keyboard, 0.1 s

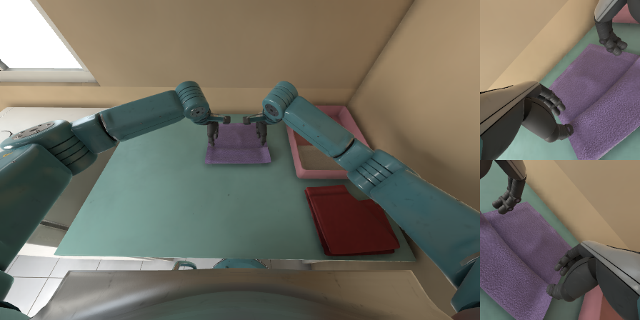R 82 453 417, 3 98 -18, -8 18 98, 30, tips 15 24 124, 21 69 125, 4 69 125. L -101 452 414, -1 98 -19, -5 -19 -98, 30, tips 15 -24 124, 21 -69 125, 4 -70 125. Base. Head 0 55. Camera 1333, 0 82 57, 100 0 0

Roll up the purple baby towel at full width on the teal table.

R> r2 w5 i4 L> r2 w5 i4
